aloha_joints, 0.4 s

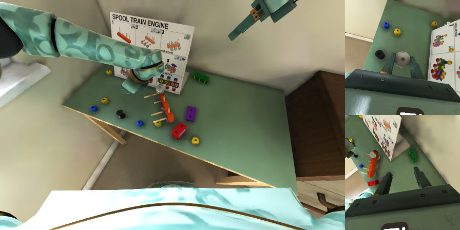R joints 109 51 -70 98 -116 100 -27, 593 -212 314, 35 36 -87, 71 -71 -1, 58. L joints 117 17 -119 100 -147 124 108, 542 191 123, 24 63 -74, 94 -35 2, 37. Torso joints 212. Base. Camera 191 -1 488, 51 -1 -86, -1 -100 0
[2.039, 0.299, -2.076, 1.750, -2.562, 2.168, 1.887, 0.34, 1.907, 0.886, -1.226, 1.706, -2.017, 1.742, -0.469, 0.53, 0.212, 0.000, 0.000, 0.000]

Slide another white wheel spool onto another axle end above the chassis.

[2.063, 0.056, -2.020, 1.732, -2.522, 2.182, 1.878, 0.25, 1.907, 0.886, -1.225, 1.707, -2.017, 1.741, -0.469, 0.53, 0.212, 0.000, 0.000, 0.000]
